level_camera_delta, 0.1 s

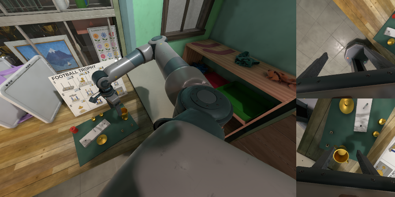R -214 556 367, 1 100 0, -76 1 65, 77. L -500 317 -174, 0 100 0, 23 0 97, 128. Base. Head -55 50. Camera 712, 0 76 65, 100 0 0

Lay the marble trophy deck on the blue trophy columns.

R420511461500496501500 L500500500500500500500 B500500500
